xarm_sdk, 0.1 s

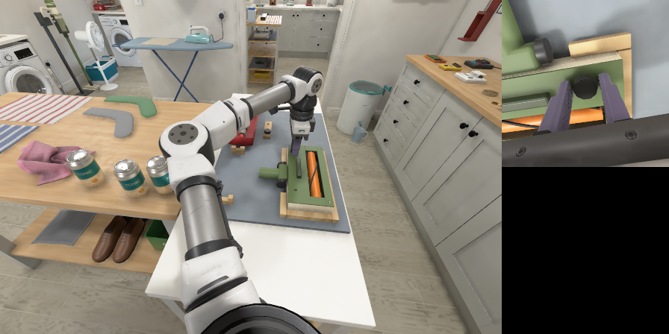R 825 -72 78, 0 0 -100, 100 4 0, 32. Base. Camera 252 10 514, 73 9 -68, 12 -99 0
arm.set_servo_cartesian([825.2, -72.0, 78.3, 180.0, 0.2, 92.6])
arm.set_gripper_position(249)
base.move(0.0, 0.0, 0.0)

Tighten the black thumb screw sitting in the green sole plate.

arm.set_servo_cartesian([825.1, -71.9, 78.6, 180.0, 0.2, 90.6])
arm.set_gripper_position(2)
